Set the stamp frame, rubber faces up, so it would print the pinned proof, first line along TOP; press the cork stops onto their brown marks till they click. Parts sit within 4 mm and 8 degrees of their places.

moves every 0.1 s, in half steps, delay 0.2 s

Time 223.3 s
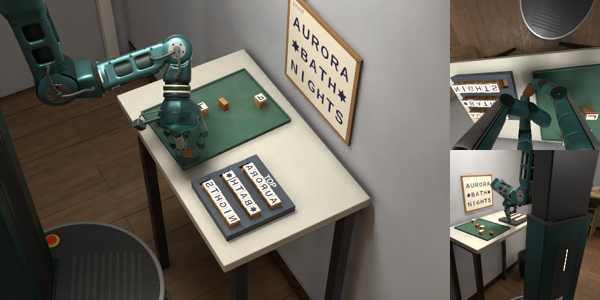C548 R472819530510597477504523597032t500530606i518511657m481511657e404768540

R533502466445444497500
R522506476461454499500
R512514486478472502500
R505524493492488503500
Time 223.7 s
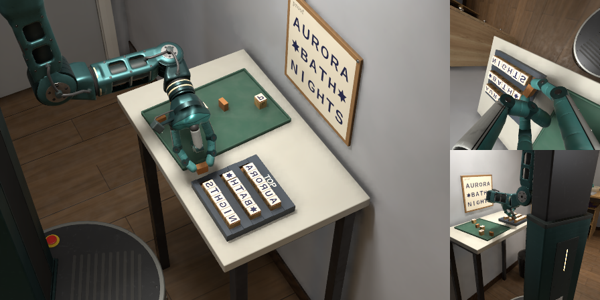C548 R479819522526581447468559574032t500530606i518511657m481511657e400768539

R502524498
R500522500
hold
R500504500
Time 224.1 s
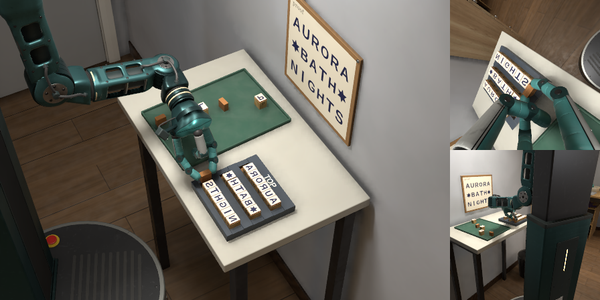C548 R480823521528579446463561570032t500530606i518511657m481511657e400768539

hold
hold
R500502498496502499500
R500504498493504495500
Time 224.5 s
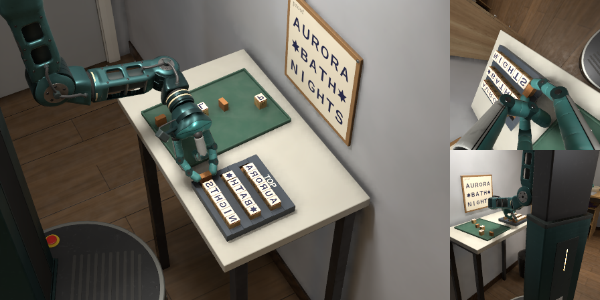C548 R480824521528579446463561570032t500530606i518511657m481511657e400768539

R502506498
R501504496
R502504498
R500506500
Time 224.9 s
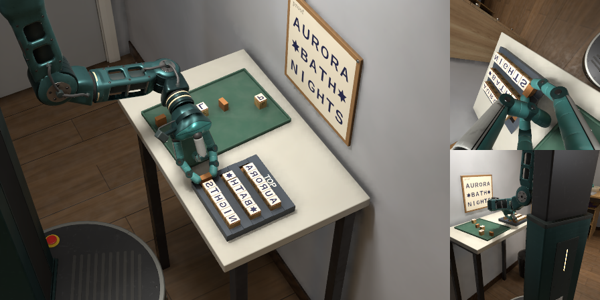C548 R480825521529577443466564569032t500530606i518511657m481511657e402768540

R498508502
R498510502
R500508502
R500506500
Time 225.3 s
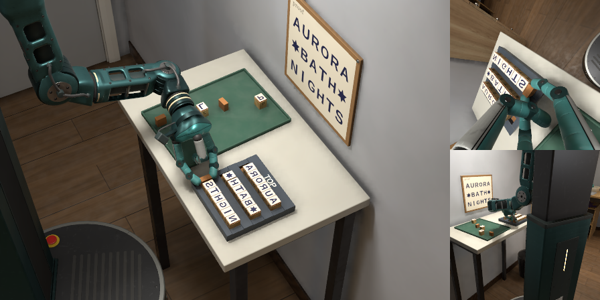C548 R480826521529577443466564569032t500530606i518511657m481511657e402768540

R500504500
R500502500
hold
hold
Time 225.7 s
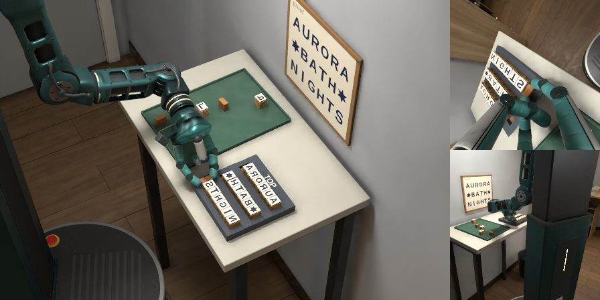C548 R480827521529577443466564569032t500530607i518511657m481511657e403768540

Ri504502499m492505498
Ri506503499m492505499
Ri508505498m492505498
Ri505503500m492505498
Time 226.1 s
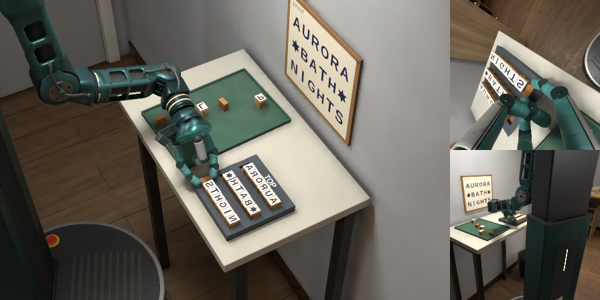C548 R480827521529577443466564569036t500530606i520512657m477513656e403768540

Rm492505498
Ri498499502m492504497
Ri492495501m498501497
Rm505497497
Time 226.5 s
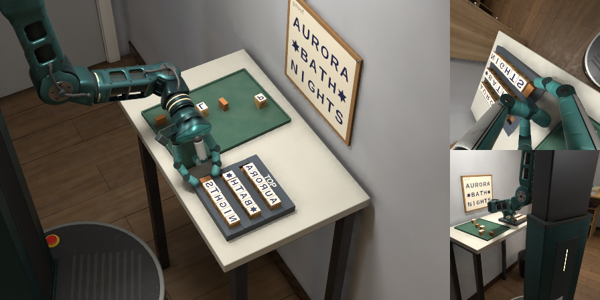C548 R480827521529577443466564569045t500530606i523513656m470517653e403768540

Ri492495500m507496499
Ri495497500m506496501
Ri498499500
Ri502501500
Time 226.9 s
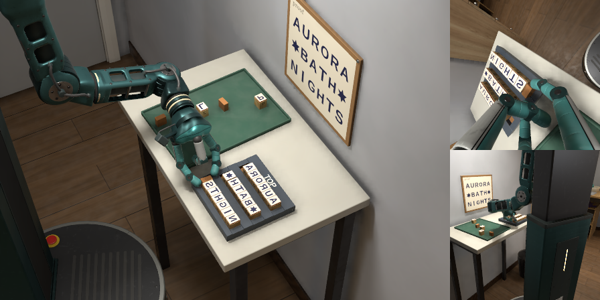C548 R480827521528577443466564569036t500530606i517510658m474515651e402768540

Ri505503499
R502490500i508505499
R500480502i508505499
R492472512505500503500i504502498
